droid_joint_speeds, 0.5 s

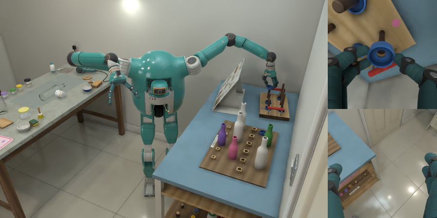R joints 115 88 -74 119 -95 59 -46, 532 -201 348, 72 27 -65, 35 -94 0, 126, tips 0 -75 146, 12 74 147, -12 74 147. L joints 78 139 -111 76 -65 63 155, 26 809 129, -9 20 -97, -88 -47 -1, 36, tips 0 26 146, 12 -28 146, -12 -25 147. Torso joints 467. Base. Camera 1798 -74 1037, -86 5 -51, 7 100 -1

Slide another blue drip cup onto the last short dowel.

[0.01, 0.00, 0.01, 0.00, 0.01, 0.01, 0.00, 0.00, 0.000, 0.000, 0.000, 0.000, 0.000, 0.000, 0.000, 0.000, 0.000, 0.12, -0.21, -0.47, -0.21, 0.44, -0.22, -0.28, 0.83, 0.000, 0.000, 0.000, 0.000, 0.000, 0.000, 0.000, 0.000, 0.000, -0.002, 0.000, 0.000, 0.000]
